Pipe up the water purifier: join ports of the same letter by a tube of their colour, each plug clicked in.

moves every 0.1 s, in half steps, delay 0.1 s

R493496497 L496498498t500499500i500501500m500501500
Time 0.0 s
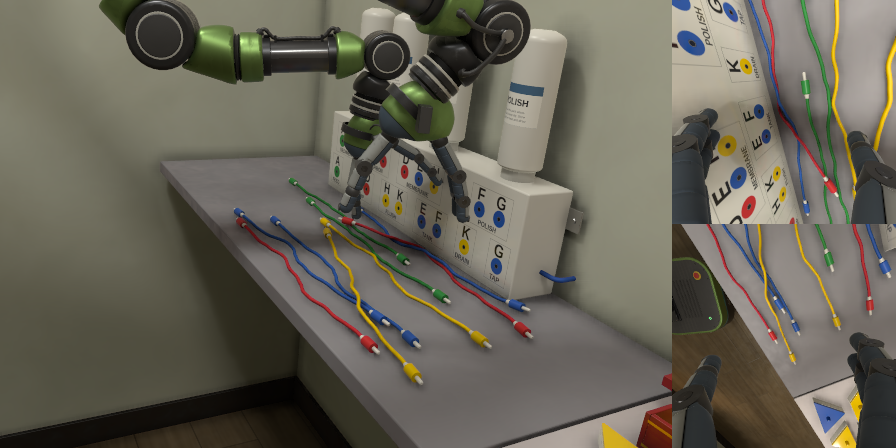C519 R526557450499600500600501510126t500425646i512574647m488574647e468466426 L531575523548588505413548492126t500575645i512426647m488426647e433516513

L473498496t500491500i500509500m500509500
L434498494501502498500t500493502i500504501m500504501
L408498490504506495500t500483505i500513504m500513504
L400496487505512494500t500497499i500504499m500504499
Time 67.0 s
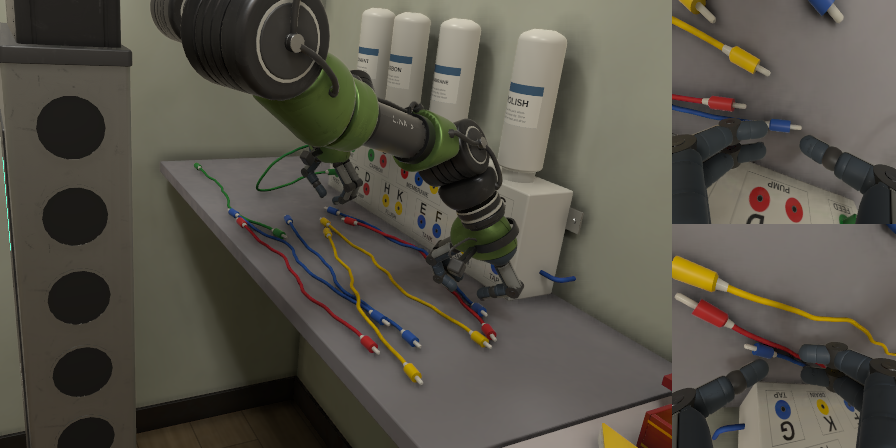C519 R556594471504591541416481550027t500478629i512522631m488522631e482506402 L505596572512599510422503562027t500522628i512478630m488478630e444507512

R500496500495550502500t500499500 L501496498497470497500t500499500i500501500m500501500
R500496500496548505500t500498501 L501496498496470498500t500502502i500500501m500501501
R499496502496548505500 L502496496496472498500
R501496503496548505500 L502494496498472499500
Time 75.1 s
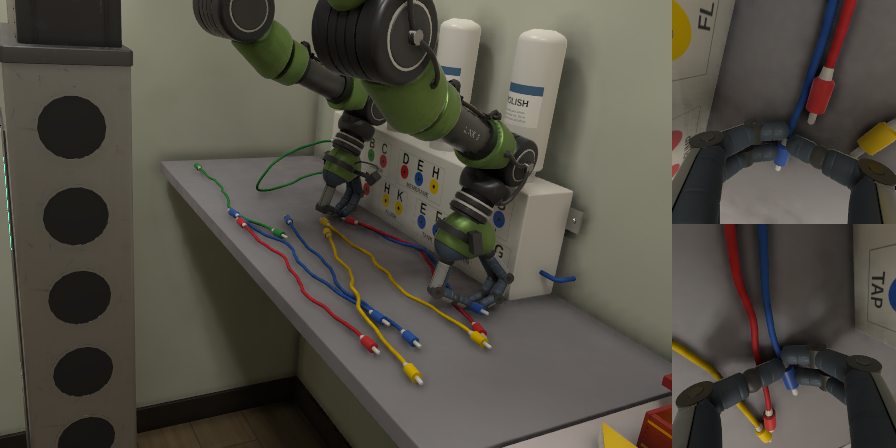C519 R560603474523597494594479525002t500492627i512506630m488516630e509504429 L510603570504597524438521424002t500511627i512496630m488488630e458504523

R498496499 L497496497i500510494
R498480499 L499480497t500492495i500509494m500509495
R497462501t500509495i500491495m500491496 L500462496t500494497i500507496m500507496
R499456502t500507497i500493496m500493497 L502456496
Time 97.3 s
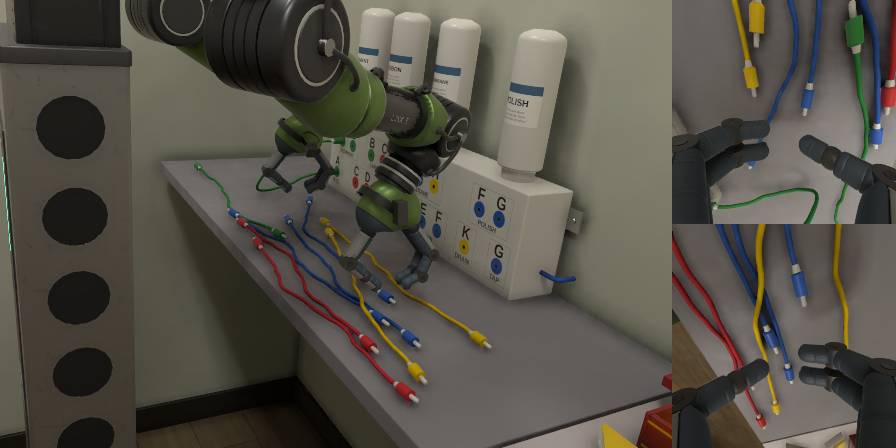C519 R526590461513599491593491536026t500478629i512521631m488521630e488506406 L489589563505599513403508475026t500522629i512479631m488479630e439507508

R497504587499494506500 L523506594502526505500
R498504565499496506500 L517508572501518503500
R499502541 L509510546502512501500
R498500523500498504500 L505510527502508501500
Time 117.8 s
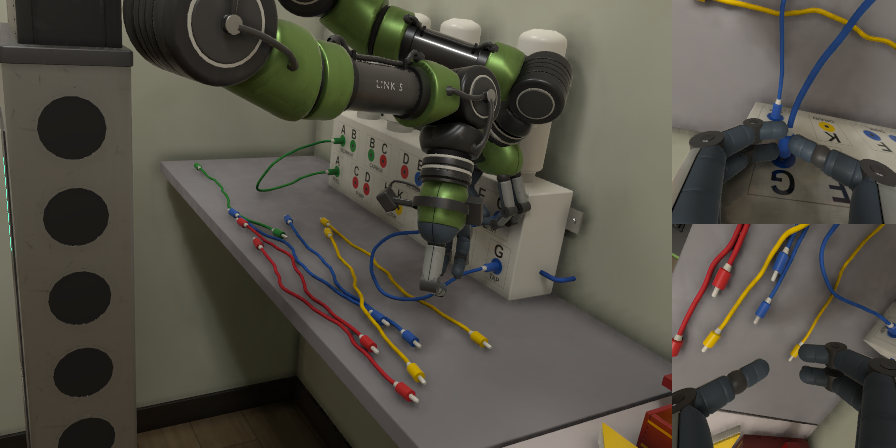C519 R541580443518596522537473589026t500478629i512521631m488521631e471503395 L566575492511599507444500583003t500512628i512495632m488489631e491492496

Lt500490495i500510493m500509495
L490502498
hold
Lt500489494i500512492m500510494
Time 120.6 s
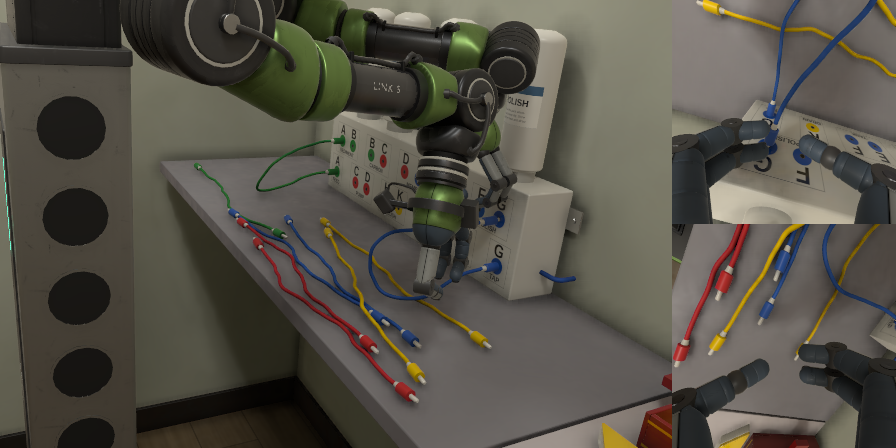C519 R540581442520596519543474586026t500478629i512521631m488521631e470502395 L557567494521598502437512577026t500522630i512479630m488479630e476500500

R485514484494530504500 L421514556488460483500
R484514482492534503500 L418528563492456488500
R485516480492536503500 L416536567495454491500
R484516477492538503500 L415542569497452497500
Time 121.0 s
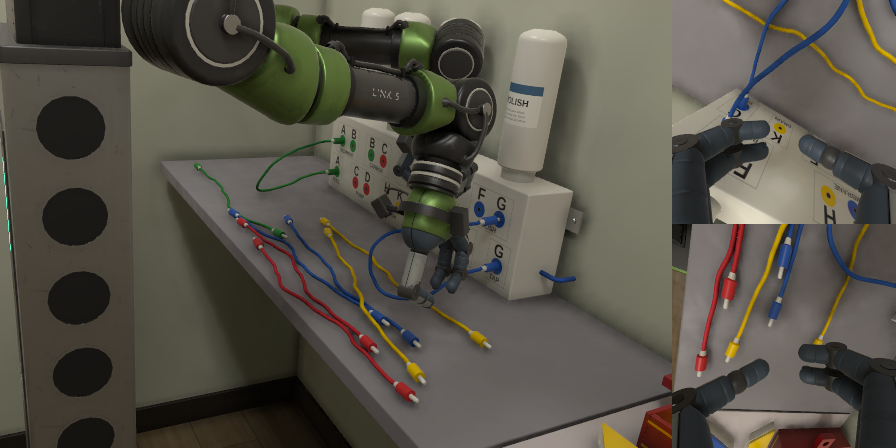C519 R538583439521597512558478578026t500478629i512521631m488521631e471503395 L544570503530596502423523559026t500522630i512479630m488479630e459505507

R484516477494538504500 L415544569499452502500
R483516479493538506500 L417544570497454505500
R483514479493536506500 L420544569497456507500
R485514480493534506500 L421544567496458509500
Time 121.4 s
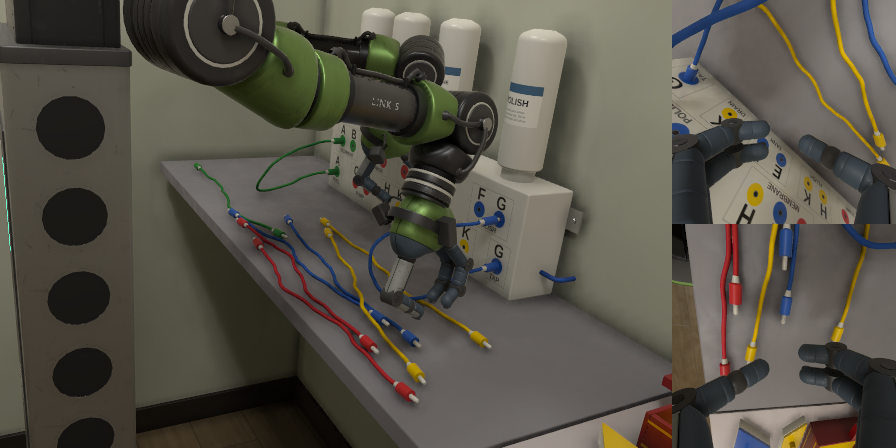C519 R536586435520598503574482564026t500478629i512521631m488521631e471503396 L531577515528596508410523536026t500522630i512479630m488479630e447507509

R485514480495534506500 L423544566495458511500
R485516480495534506500 L423542566496458514500
R485516480495534506500 L424542564497458516500
R487514481496532505500 L428540559500460515500
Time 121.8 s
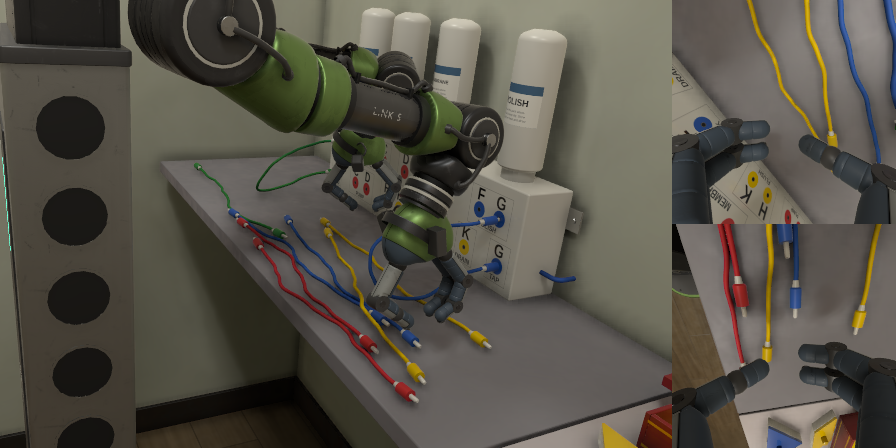C519 R533589431517599496586487549026t500478629i512521631m488521631e471503398 L518584526519598511402518513026t500522630i512479630m488479630e441507510

R488512483497528505500 L439534551500464515500
R491508487498522504500 L451526539499472511500
R493506490498516504500 L467518529500480509500
L480510515
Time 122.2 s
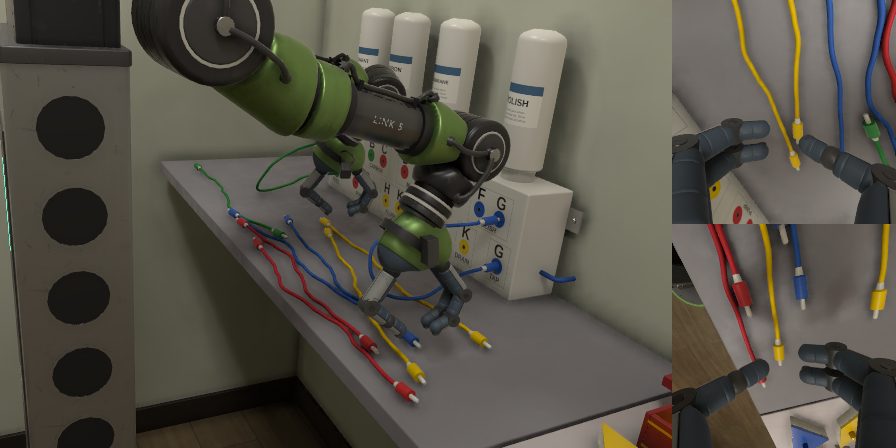C519 R532591429513599492593490535026t500478629i512521631m488521631e471503400 L508590534509599513401510493026t500522630i512479630m488479630e440507510

L490504507
hold
hold
hold
R499520497498500504500t500501499i500499499m500499499 L496520500498490504500
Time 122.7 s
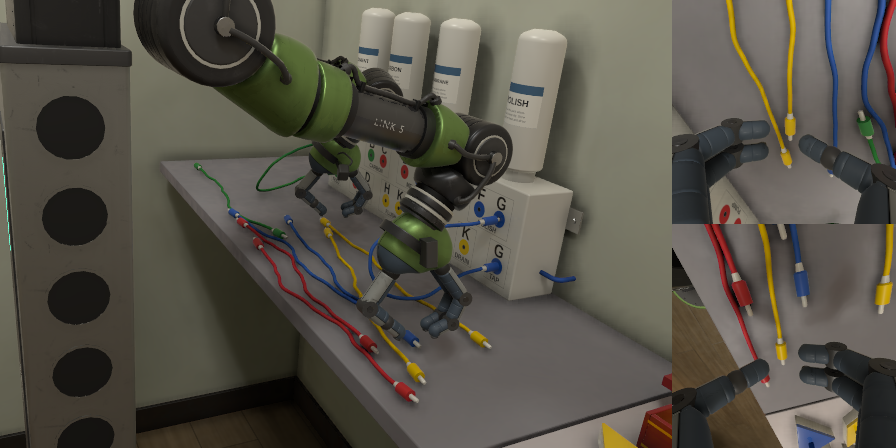C519 R531591428512599491594491533026t500478629i512521631m488521631e471503400 L506591535507599513401508490026t500522630i512479630m488479630e440507510

R499538497497500507500t500506497i500495498m500495498 L494540499499482506500t500496498i500503499m500503499
R501550498497500507500t500502499i500498499m500498499 L494550499498478508500t500496500i500503500m500503500
R503548499497500505500t500506497i500495498m500495498 L496548500499482506500t500496498i500502499m500502499
R501540498t500499502i500500501m500500501 L498542499t500492496i500506498m500506498
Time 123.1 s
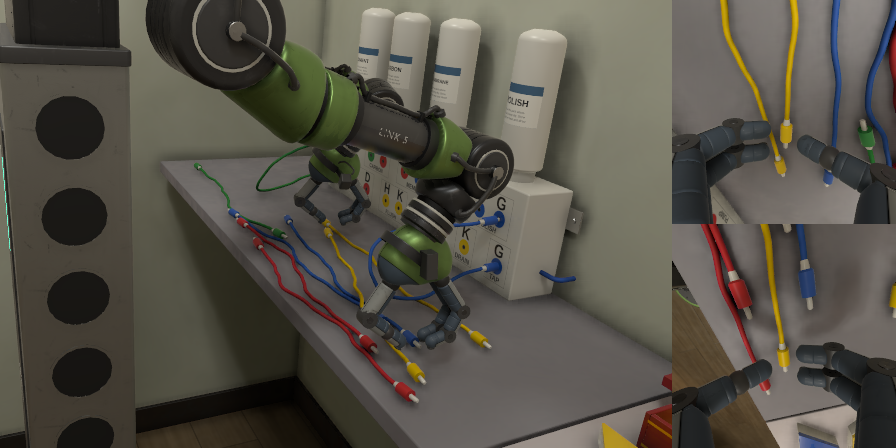C519 R531596428509599490594494533020t500481627i512518630m488518629e474504402 L505596535503599513402506482022t500520629i512481630m488481630e444507511

R498534499t500502500i500498500m500498500 L496534498t500499500i500501500m500501500
R496524498t500497502i500501501m500502501 L496524498t500495498i500504499m500504499
R498518499t500499502m500501501 L496516498t500501502i500500501m500500501
Ri500501501m500501501 L498510499t500502502i500500501m500500501
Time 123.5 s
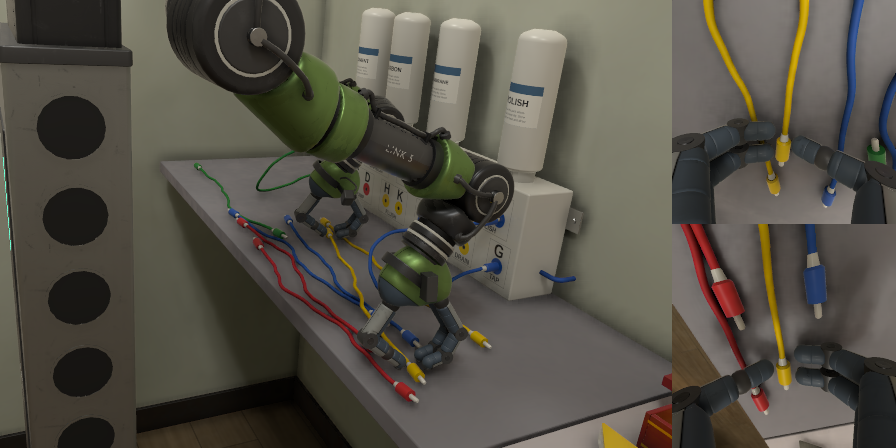C519 R532603428508599489594496533018t500482628i512517630m488517630e477505404 L505602535501599513403504478014t500515627i512484629m488484629e448507512

hold
Rt500499501 Lt500503502i500499501m500499501
R500504500t500503501i500496500m500496500 Lt500498502i500503501m500503501
Rt500504501i500495500m500495500 Lt500497502i500504501m500504501
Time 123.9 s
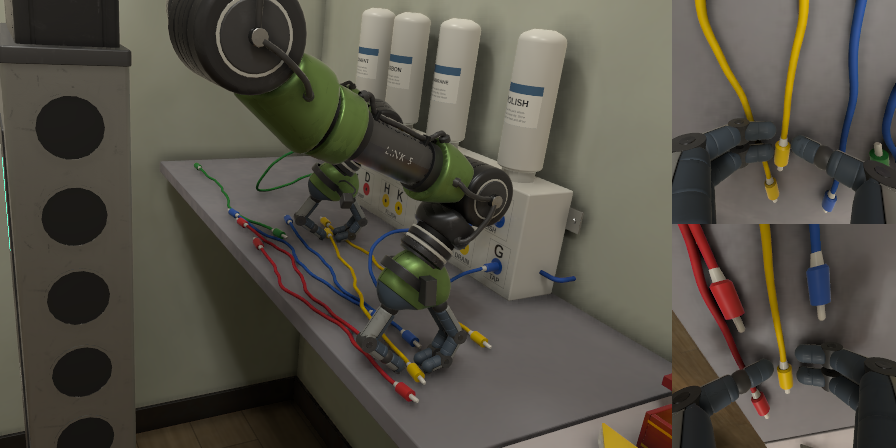C519 R531603428508599489594496533019t500482629i512518631m488518631e478505404 L505603535501599513403504478014t500515628i512484630m488484630e448506512

Ri500495500m500495500 Lm500504501
Rt500504501i500495500m500495500 Lt500496501i500505500m500505500
Rt500504501i500495500m500495500 Lt500501501i500505500m500500499
Rt500499501i500495500m500499500 Li500505500
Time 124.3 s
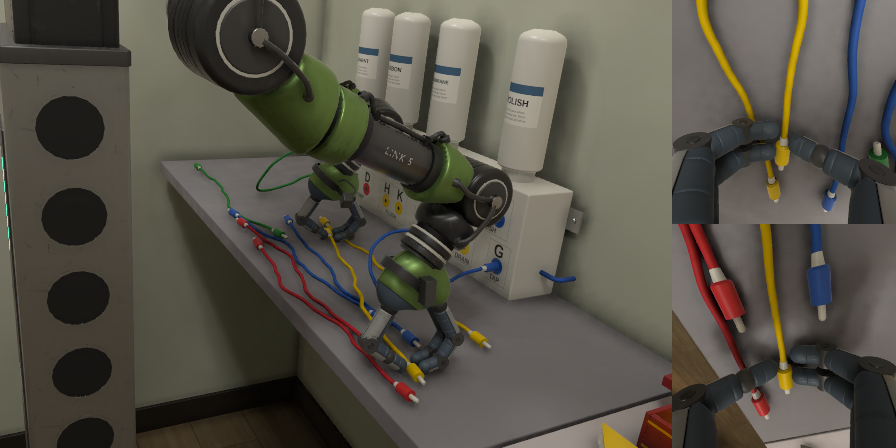C519 R531603428508599490594496533010t500486628i512513630m488514631e478505404 L505603535501599513403504478008t500512629i512487631m488487631e448506512

Ri500495500m500500499 Li500505500
Ri500495500 Li500505500
Ri500495500 Li500505500
R498504499i500495500 Li500505500
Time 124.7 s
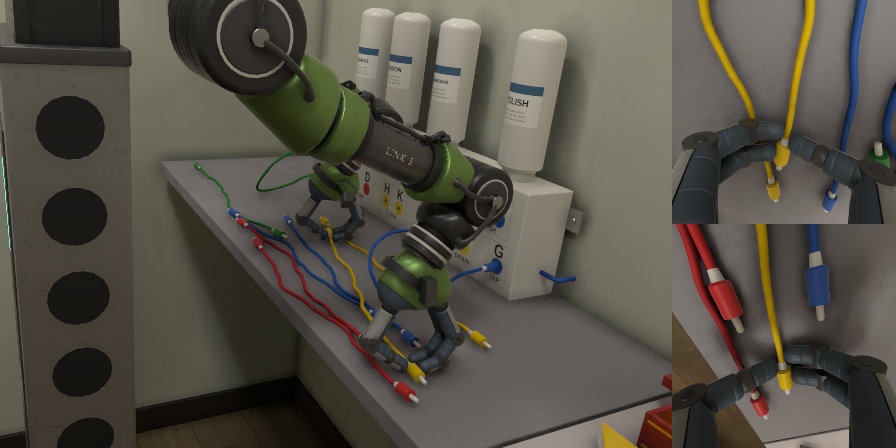C519 R532603428508599490594496533008t500486628i512508631m488513631e478505404 L505603535501599513403504478006t500513629i512492631m488486630e448506512

Ri500495500 Li500506500
Rt500499501i500495500 L496506500499500502500
Ri500495500 Li500501499
Rt500504499i500497498m500497499 Lt500495497i500504497m500503499
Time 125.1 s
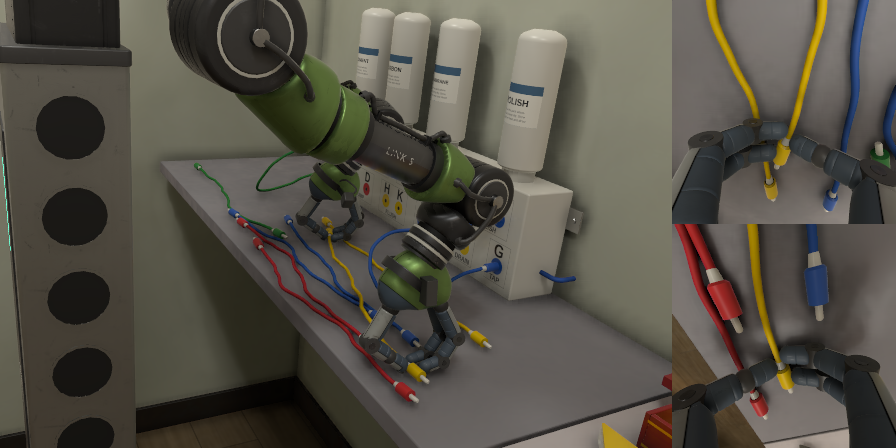C519 R532603428508599490594496533006t500486628i512505631m488513630e478505404 L505603535501599513403504478006t500513629i512495631m488487630e449506512

Rt500509495i500494495m500493496 Lt500490494i500508495m500507497
Rt500513492i500491494m500490495 Lt500487492i500511493m500510495
Ri500491494
Li500510494
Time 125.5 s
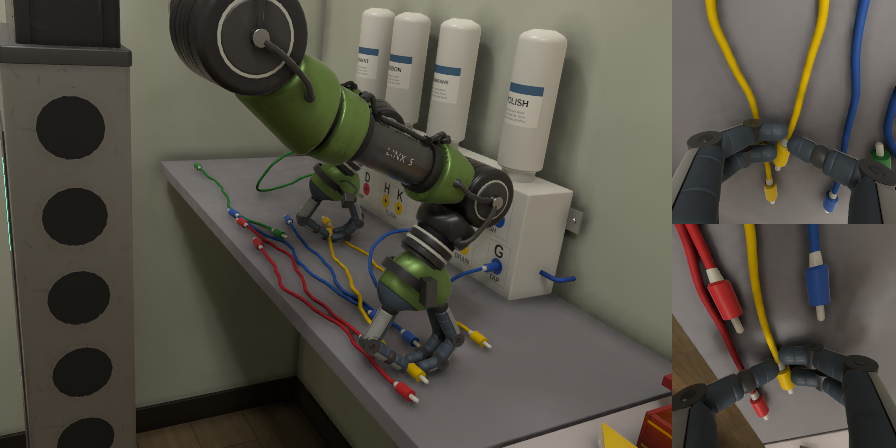C519 R532604428508599490594496533004t500487627i512504630m488512630e478505404 L505603535501599512403504478003t500511628i512495630m488487630e449506512

hold
Rt500510494
hold
L496502500
R498500499
hold
R498496499 L496498498
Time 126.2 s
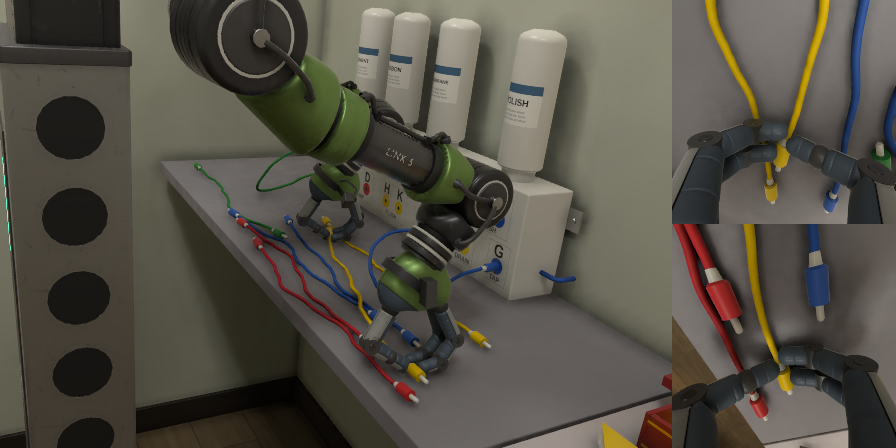C519 R532604428508599490594496533003t500488627i512503629m488512630e478505404 L505603535501599512403504478002t500510627i512495630m488488630e449506512

R497480501 L495482497
R497462503t500509495i500492496m500492496 L495464496
R495456502t500507497i500494497m500494497 L497458497t500491495i500509495m500508496
R497462501 L497462497t500495497i500506497m500505498
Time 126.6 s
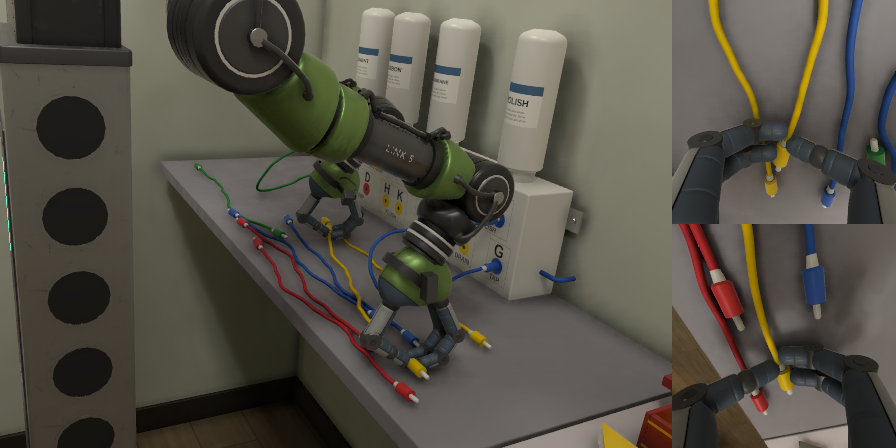C519 R532601428508599489594496533003t500488627i512503629m488512630e476505403 L505601535501599512403503478002t500510627i512495630m488488630e447507512

L499476497t500497499i500505498m500503499
R498488499t500506497i500495497m500495497
R498496499t500504498i500496498m500496498 Lt500496498m500504498
hold
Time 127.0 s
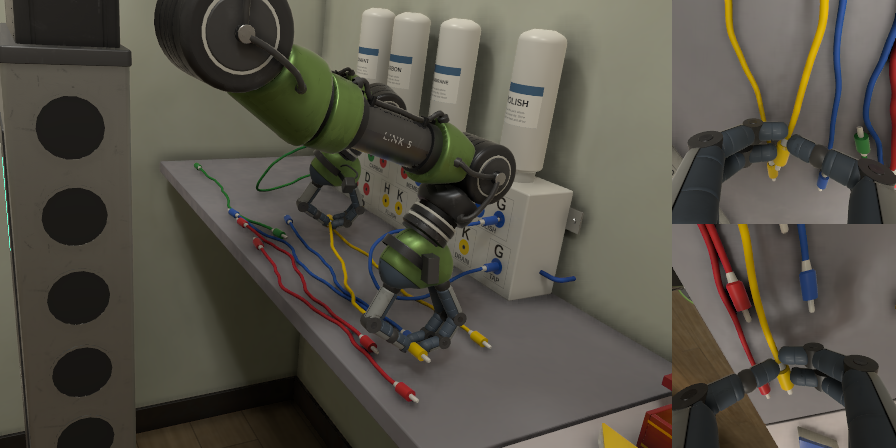C519 R531596428508599490594496533003t500488628i512504630m488512630e475505402 L505596535501599512403503478003t500511628i512495631m488487630e445507511

hold
hold
hold
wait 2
R508476497503492493500 L505476498501508487500
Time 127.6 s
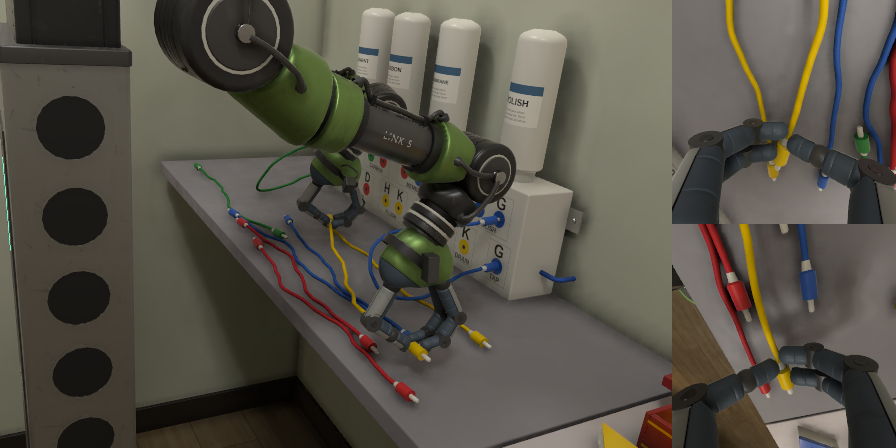C519 R531596428508599489594496533004t500487628i512504630m488512630e475505402 L505596535501599512403503478003t500511628i512495631m488487630e445507511

R515452496505482485500 L515450496504518478500
R521432497508476477500 L521430492504526471500
R524422496509472476500 L524420491504530471500
R528416497509470476500 L527416490502532472500
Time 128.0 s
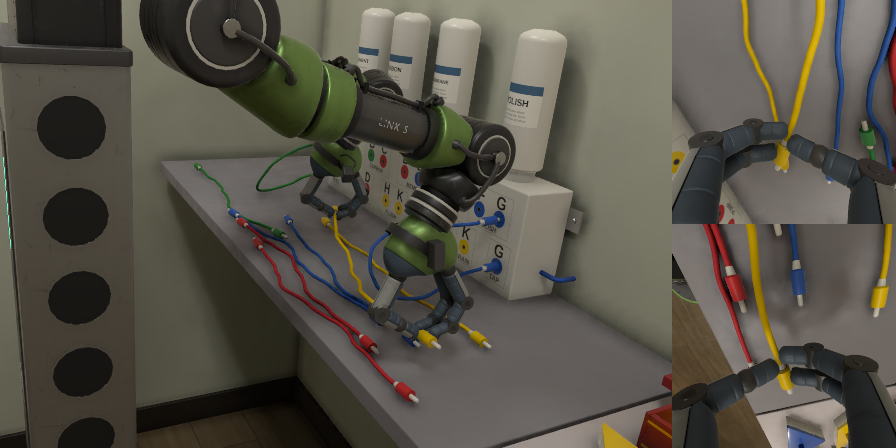C519 R534590428515599493591489540004t500487628i512504630m488512630e470503400 L508590534511598513402513485003t500511628i512495631m488487630e439507509

R529414498508470477500 L531414490503534475500
R530422501507468479500 L535422487503534479500
R532432502507468485500 L535432485505534485500
R533448504502466490500 L539450483505534489500
